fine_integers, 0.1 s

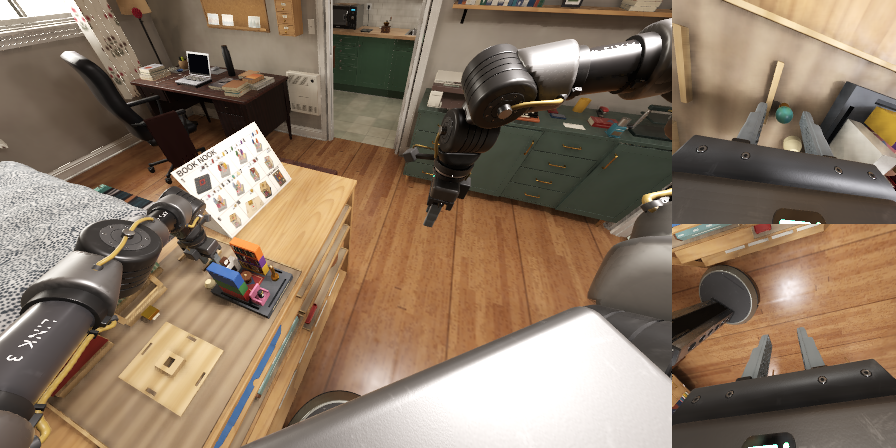R 421 -360 321, 0 0 -100, 76 -65 0, 37. L 672 244 39, 0 0 -100, -57 -82 0, 47. Base. Head -18 48. Camera 125 -25 718, 63 -21 -74, -31 -95 0
42054,-35978,32087,28512,13185,68,3655,67184,24387,3910,29963,-9398,48,4713,0,0,0,-3188,8385

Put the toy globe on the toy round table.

42040,-35977,32064,28514,13186,68,3655,67200,24376,3892,29969,-9394,66,713,0,1,1,-3178,8380
